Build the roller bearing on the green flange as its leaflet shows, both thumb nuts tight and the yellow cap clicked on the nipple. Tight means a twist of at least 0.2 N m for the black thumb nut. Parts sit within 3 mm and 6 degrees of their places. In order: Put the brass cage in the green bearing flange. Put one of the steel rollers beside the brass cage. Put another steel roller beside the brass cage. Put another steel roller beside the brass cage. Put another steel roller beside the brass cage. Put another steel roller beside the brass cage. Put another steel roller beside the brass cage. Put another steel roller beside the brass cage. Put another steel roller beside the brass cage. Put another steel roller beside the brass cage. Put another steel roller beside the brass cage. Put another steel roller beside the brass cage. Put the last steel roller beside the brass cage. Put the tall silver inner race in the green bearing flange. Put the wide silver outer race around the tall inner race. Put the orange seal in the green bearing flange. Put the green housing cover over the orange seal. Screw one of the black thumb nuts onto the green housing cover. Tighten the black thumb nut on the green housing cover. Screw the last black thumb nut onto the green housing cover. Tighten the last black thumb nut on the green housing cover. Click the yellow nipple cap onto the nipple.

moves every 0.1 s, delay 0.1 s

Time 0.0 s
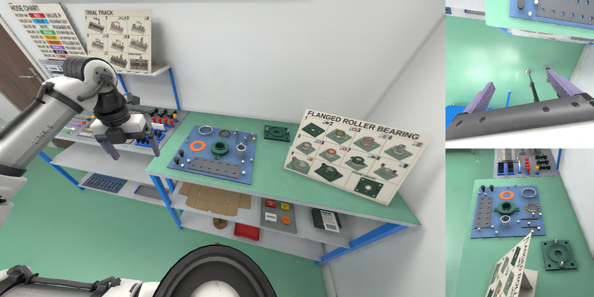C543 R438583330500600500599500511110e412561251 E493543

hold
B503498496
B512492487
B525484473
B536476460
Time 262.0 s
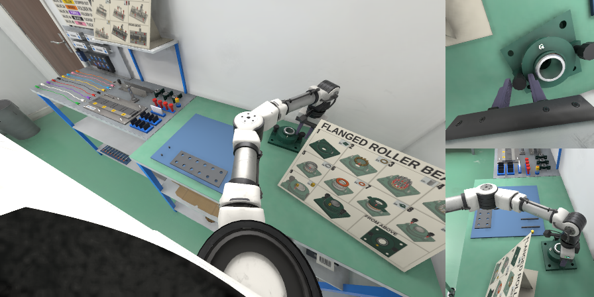C550 R602632381500600500409500542035e523580336 E526550

R500501499500443500500
R500500500500443501500e502498500
R500499500499443501500
R500499500500442500500e502497501
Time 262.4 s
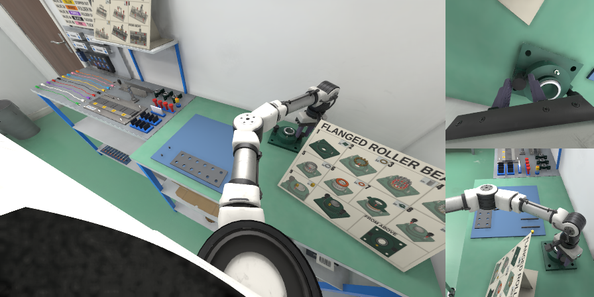C550 R602632381500600500404500472035e523580336 E526550

R500501500500442500500
R500500500500443500500
R500500500500443500500e500501500
R500500500500443500500
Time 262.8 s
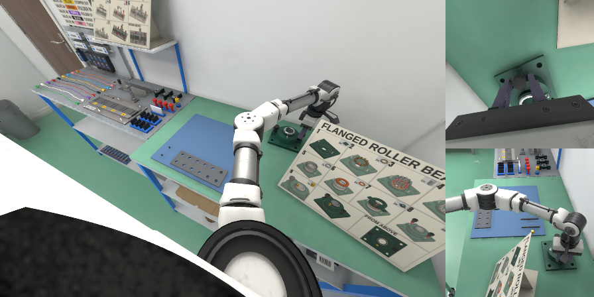C550 R602632381500600500464500407035e523581336 E526550

R500500500500442500500e500501500
R500500500499442500500
R500500500500443500500e502500501
R500500500500443500500
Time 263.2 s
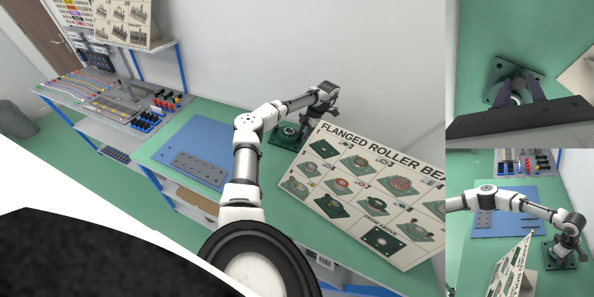C550 R602632381500600500534500406035e523581336 E526550

R500500500500443500500
R500499500499443500500e502501500
R500501500499443500500
R500500500500442500500e499499500
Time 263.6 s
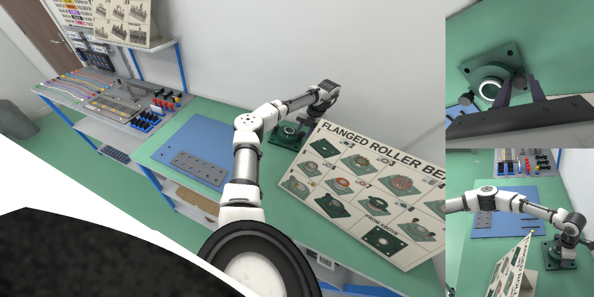C550 R602631381500600500592500460035e523582336 E526550

R500501500500442500500
R500499500500443500500
R500500500500443500500e501503500
R500500500500443500500
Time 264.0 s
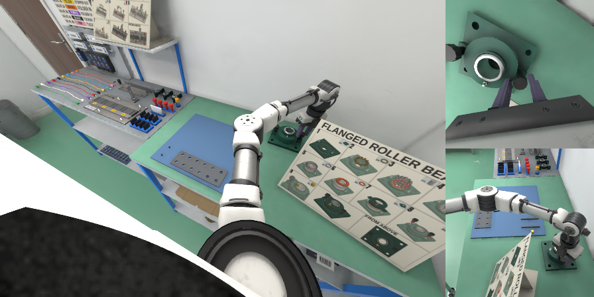C550 R602631381500600500592500540035e523583336 E526550

R500500500500443500500e500501500
R500500500499442500500
R500500500499442500500
R500501500500443500500e500502500
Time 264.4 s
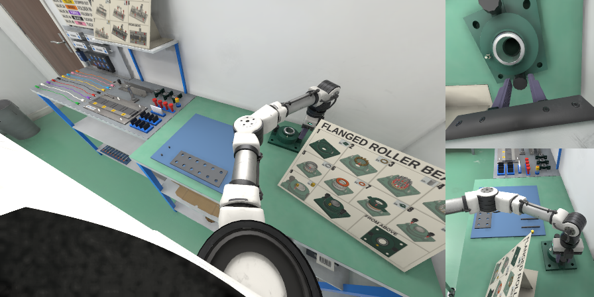C550 R602631381500600499523500597035e524584336 E526550

R500501500500457500500
R500499500500479500500
hold
R500500500500500500484
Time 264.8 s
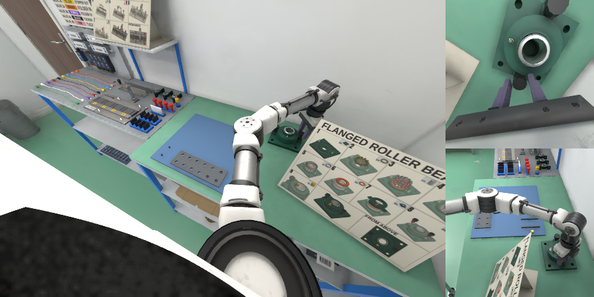C550 R602631381500600500485500599035e524584336 E526550

hold
hold
hold
hold
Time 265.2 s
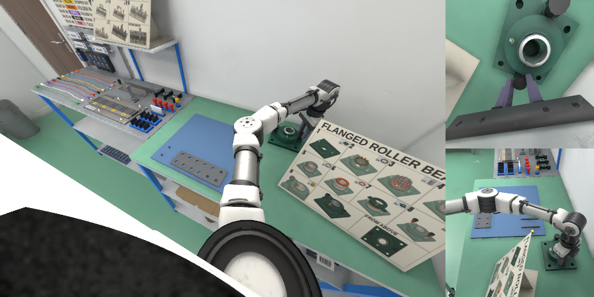C550 R602631381500600500485500599026e524584336 E526550

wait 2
R500500500500514500504
R500500500500536500500
R500500500500552500500e500497500
R500501500501557500500
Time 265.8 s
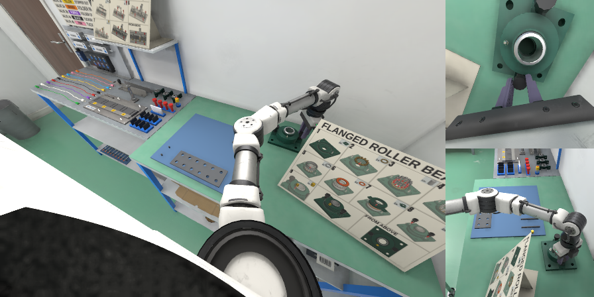C550 R602631381500600499517500598026e524584336 E526550

R500501500501557500500e497496500
R500501500500557500500
R500501500500557500500
R500501499500558500500e498496500
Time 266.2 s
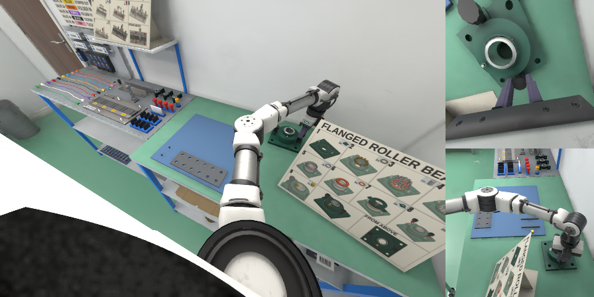C550 R602632381500600500589500546026e524583336 E526550

R499501499500558500500
R499501499500557500500
R499501499500557500500
R499501499500557500500e497496500
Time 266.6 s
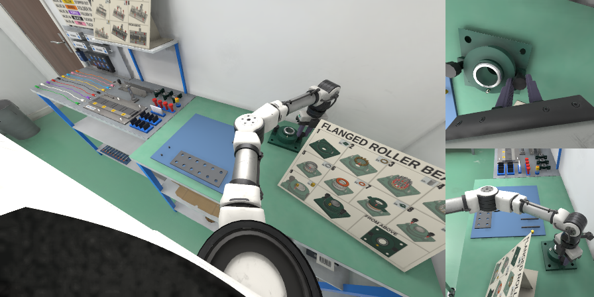C550 R602632381500600500597500477026e524582336 E526550

R499501499500558500500
R499501499500558500500
R499501499500557500500
R498501499500557500500e496499500
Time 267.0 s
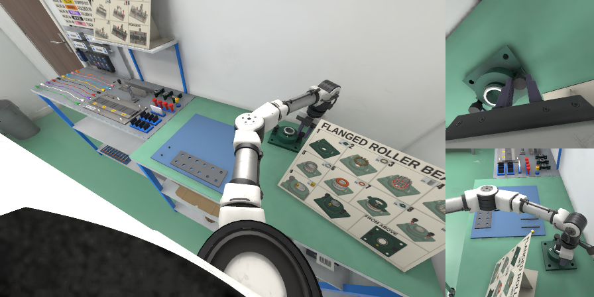C550 R602632381500600500540500409026e524581336 E526550

R498501500500557500500
R498501500500558500500e497498500
R498501500500558500500
R498501500500557500500e497498500
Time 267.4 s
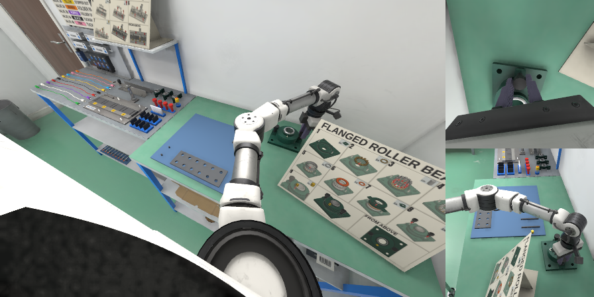C550 R602632381500600500470500405026e523581336 E526550

R498501500500557500500
R498501500500557500500e497498500
R499501500500557500500
R499501501500557500500
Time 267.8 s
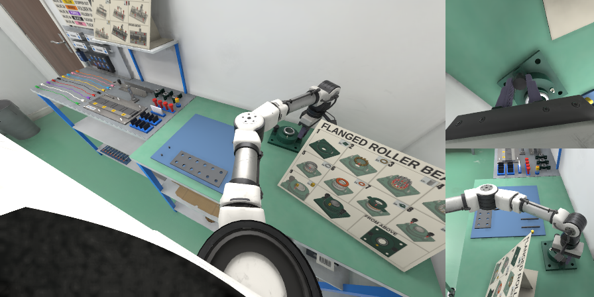C550 R602632381500600500406500465026e523580336 E526550

R499501501500557500500e499498500
R499501501500558499500
R499501501500558499500
R499501501500557499500e499498501
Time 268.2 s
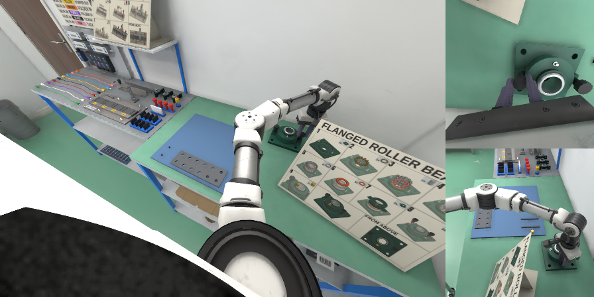C550 R602632381500600500407500536026e523579336 E526550

R499501501500543500500
R500501501500521500500
hold
hold
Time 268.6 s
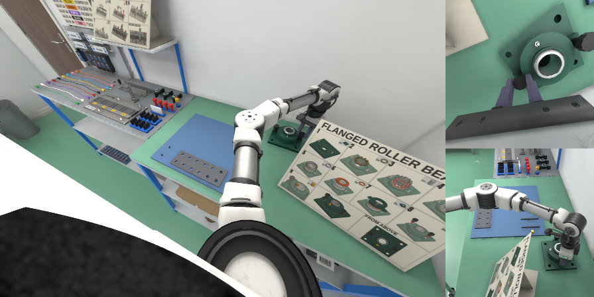C550 R602632381500600500435500576026e523579336 E526550

R500501500500500500514
R500501500500500500509
hold
hold
R500499500500495499500
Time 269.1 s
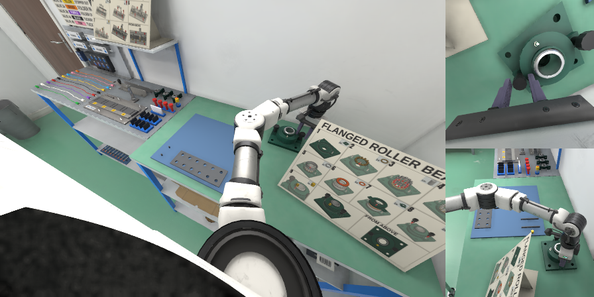C550 R602632381500600500435500576035e523579336 E526550

R500499500500476500500
R500500500500456500500e500501500
R501501500500446500500
R500500501500445500500e500500500
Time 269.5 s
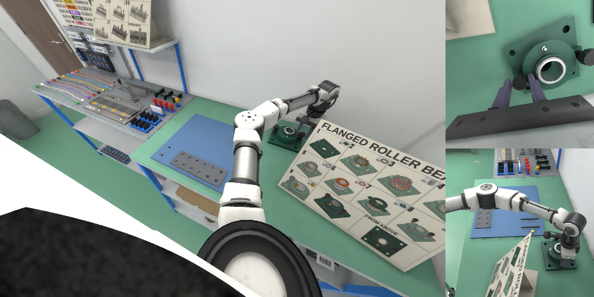C550 R602632381500600500406500534035e523580336 E526550

R500500500500445500500
R500499500500445500500e499499500
R500500500500444500500
R500500500500444500500
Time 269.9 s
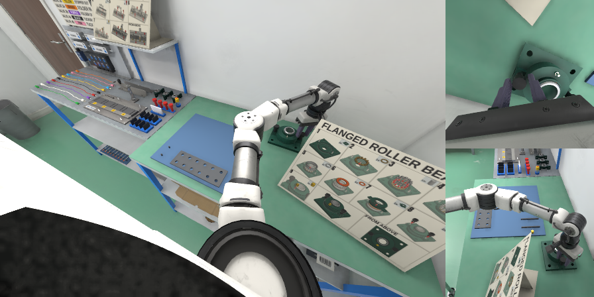C550 R602632381500600500406500467035e523579336 E526550

R500501499499445500500e500501500
R500500500499445500500
R499499501500445500500
R500500500500445501500e502500500
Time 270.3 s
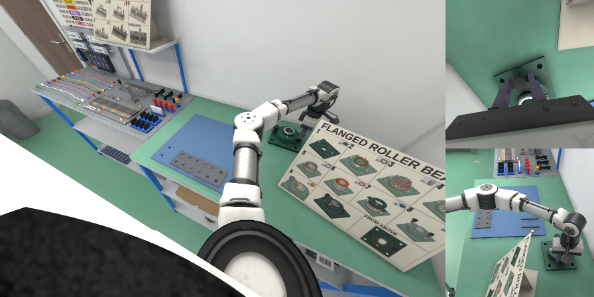C550 R602632381501600500466500406035e523581336 E526550

R500500500500445501500
R500500500500444500500
R500500499500444500500e500502500
R500500500500445500500
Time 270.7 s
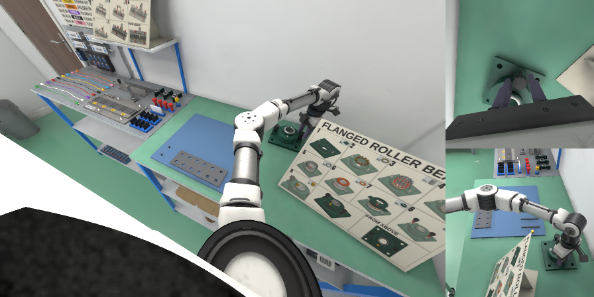C550 R602632381500600500544500410035e523581336 E526550

R501500500500445500500e502501500
R500501500499445500500
R500500500499445500500e501500500
R500500500500444500500
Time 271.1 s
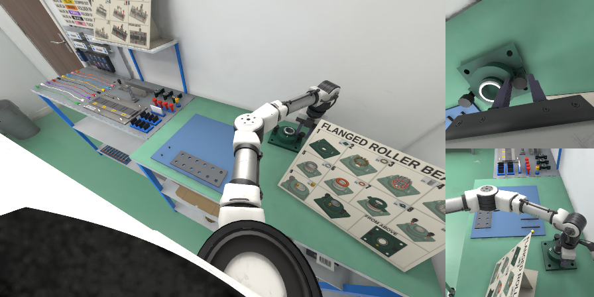C550 R602632381500600499591500458035e524582336 E526550

R499500500500444500500
R500500500500445500500e500501500
R500500500500445500500
R500499500500450500500
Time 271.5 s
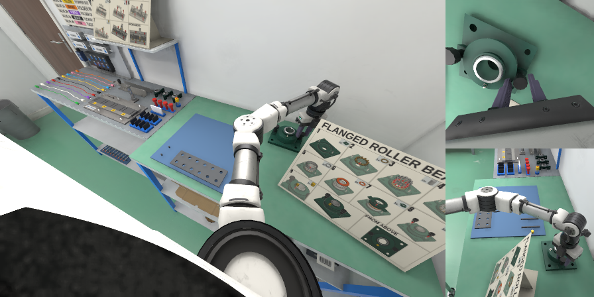C550 R602632381500600500590500544035e523582336 E526550

R499501500500469500500
R500500500500488500500
hold
R500500500500500500484
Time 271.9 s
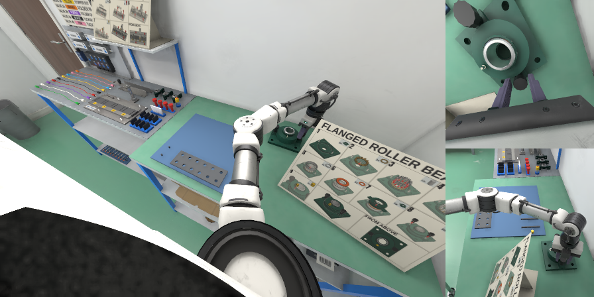C550 R602632381500600500574500567035e523584336 E526550

hold
hold
hold
hold
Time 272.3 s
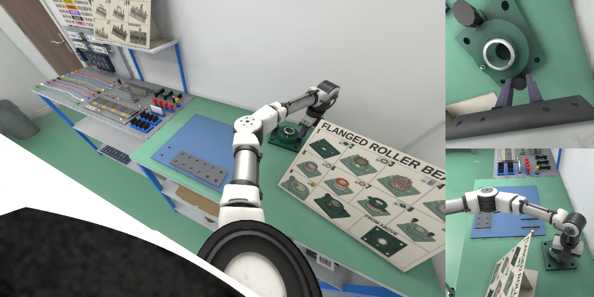C550 R602632381500600500574500567026e523584336 E526550

hold
R500500499500505500500
R500500499500524500504e501496501
R500500499500544500500
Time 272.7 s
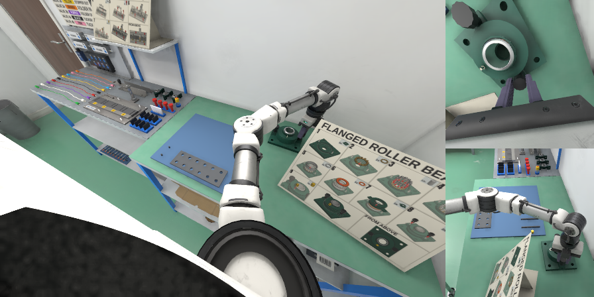C550 R602632381500600500587500550026e523583336 E526550

R499500499500554500500
R499500499500556500500e500497501
R499500499500556500500
R499500499500556500500
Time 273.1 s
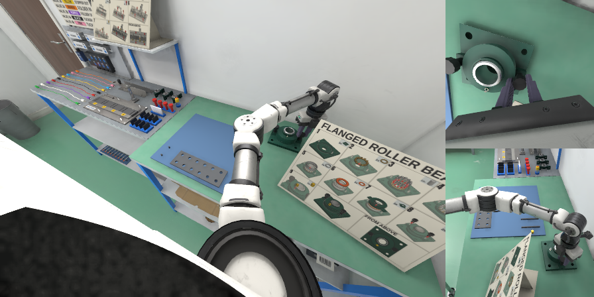C550 R602632381500600500597500474026e523582336 E526550

R499500499500556500500e498496500
R499500499500556500500
R499500499500556500500
R499500499500556500500
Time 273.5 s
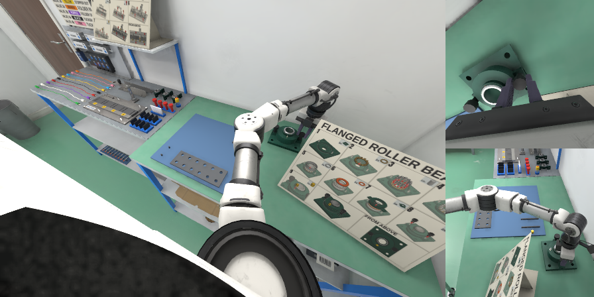C550 R602632381500600500558500419026e524581336 E526550

R498500499500556500500e497498500
R498500500500556500500
R498500500500556500500e497496500
R498500500500557500500
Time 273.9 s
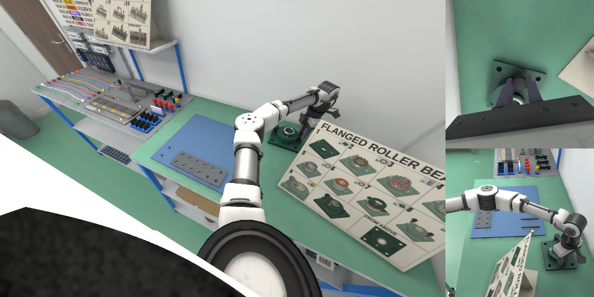C550 R602632381500600500475500403026e524580336 E526550

R498500500500557500500
R500500500500480500500e500501500
hold
R501500500
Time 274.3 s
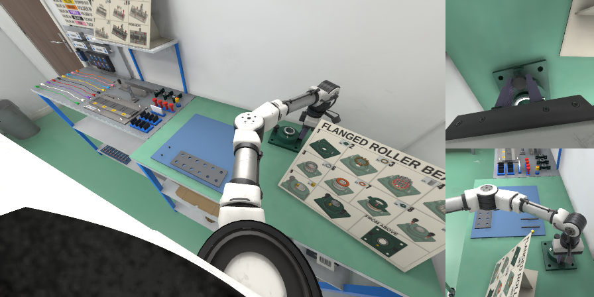C550 R602632381500600500474500404026e523581336 E526550

hold
hold
R501500500500504500500
R501500500500508500500
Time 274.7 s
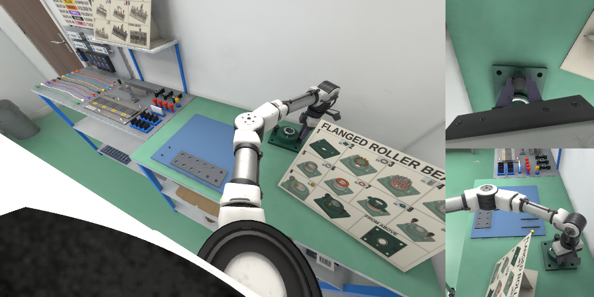C550 R602632381500600500480500402026e523581336 E526550

hold
R500500500500504500500
hold
hold
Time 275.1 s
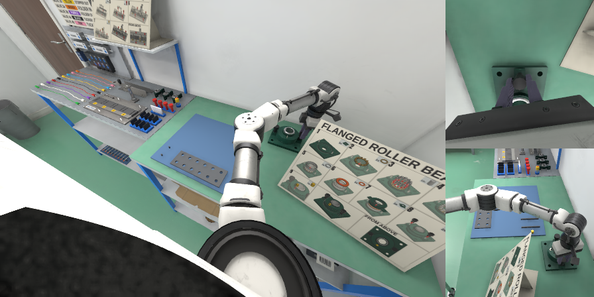C550 R602632381500600500475500403026e523581336 E526550

R501500500500501500515
R501500500500501500509
hold
hold
R499499500
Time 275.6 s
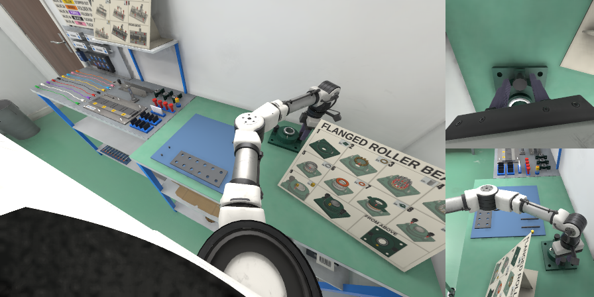C550 R602632381500600500475500403035e524581336 E526550

R499493500
R499486500
R495481500
R487481500500499500500
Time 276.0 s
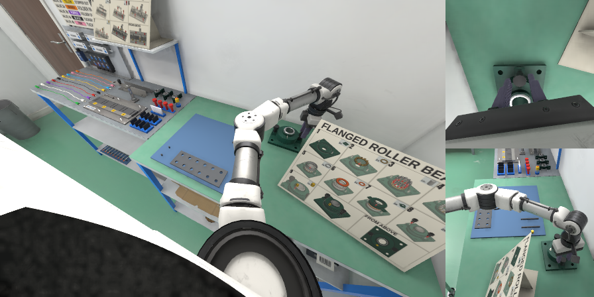C550 R601627381500600500474500403035e523579336 E526550

R471489500500497500500e470495503
R458498500500496500492e457499503
R450505500500496500500e449504500
R448508500499496500500e449508497
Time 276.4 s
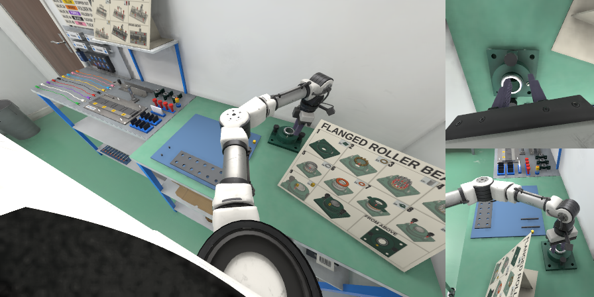C550 R586625381500600501479501402035e507578337 E526550

R448509500499496500500e452508495
R447509500499495500500
R448509499500495500500
R448509499500495500500
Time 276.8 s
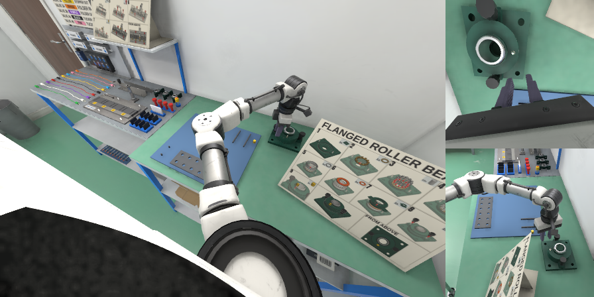C550 R562629381501600500486501401027e487581334 E526550

R450510499500496501500e460507486
R454510500499496501500e465504486
R466510500e475503489
R479510500499498500500
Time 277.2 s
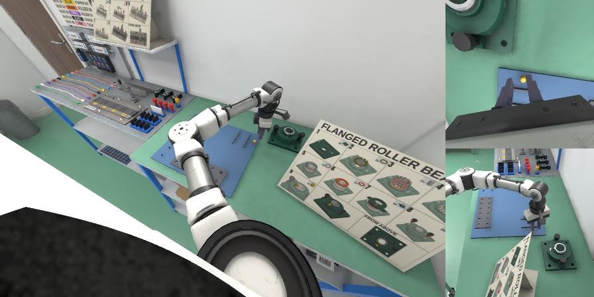C550 R546633381500600500491500400027e473584329 E526550

R492506500
hold
R500500500
hold
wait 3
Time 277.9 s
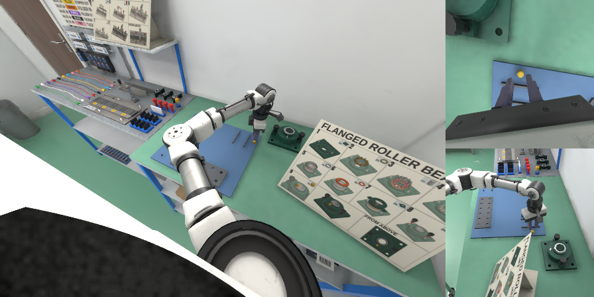C550 R544635381500600499492499400027e471585328 E526550

R499507499
R499514498501500500500
R500517498
R501515499
R500510500
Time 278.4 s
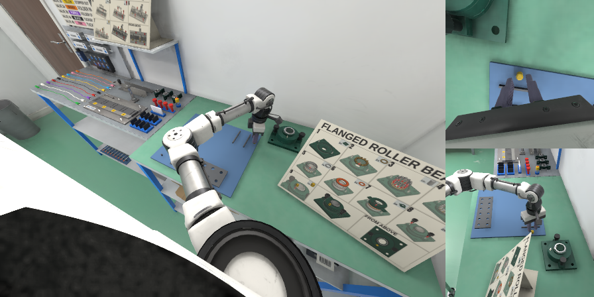C550 R544640381500600500492500400027e470589327 E526550

hold
R500500500
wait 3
R500500500500500500482
hold
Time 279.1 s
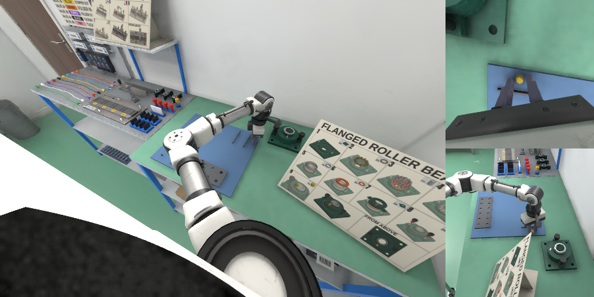C550 R544642381500600500492500400027e470589327 E526550

hold
hold
hold
hold
hold
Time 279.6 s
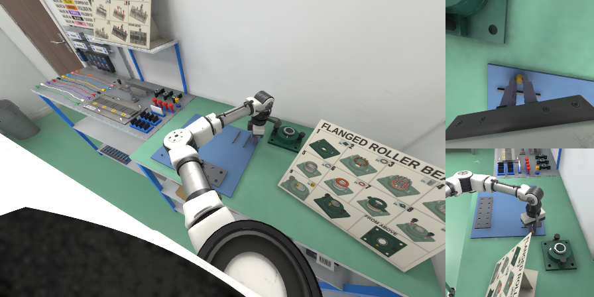C550 R544642381500600500492500400014e470589327 E526550

hold
R500493500
R502485500500498500500
R509480500500492500500
R517480499500486500500e512488507
R521484499499482500500e517489509
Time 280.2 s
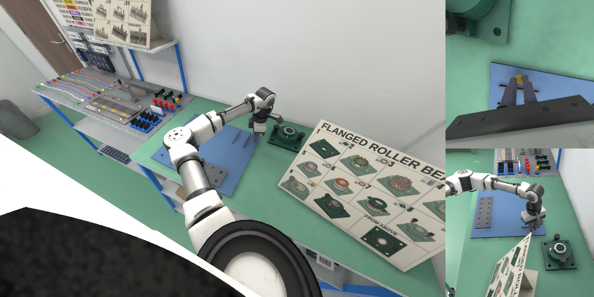C550 R546636381500600500499500400014e473586329 E526550

R522487499499481500500
R521491500500481500500
R522491499500481500500
R522492499500481500500
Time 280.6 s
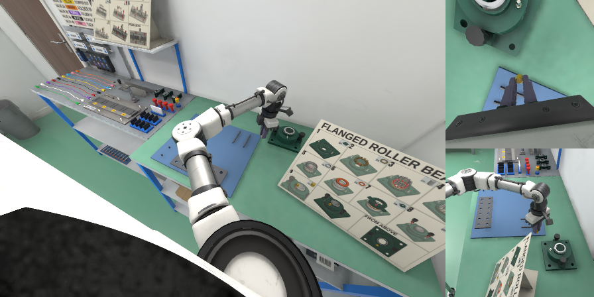C550 R556630380500600500529500404014e480584332 E526550

R522492499500481500500
R522492500500481500500e518492506
R522491500500481500500
R522491499500481500500
